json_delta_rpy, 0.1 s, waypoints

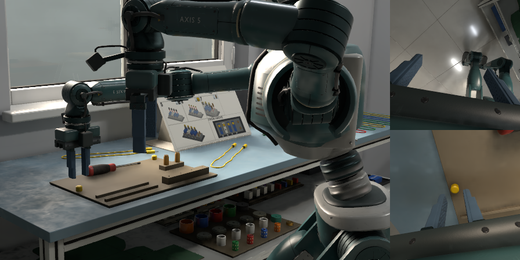R 599 -73 59, 0 0 -100, -64 -77 0, 30. L 348 370 259, 0 0 -100, 0 -100 0, 110. Base. Camera 189 1316 475, 7 -98 -21, -100 -8 1

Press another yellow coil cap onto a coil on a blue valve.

{"right": {"position": {"x": 1.3, "y": -0.2, "z": -32.8}, "rotation": {"roll": -0.4, "pitch": -0.3, "yaw": 0.1}}, "left": {"position": {"x": 0.0, "y": 0.0, "z": -0.3}}, "base": {"forward": 0.2, "left": 0.2, "turn_left": 0.0}}
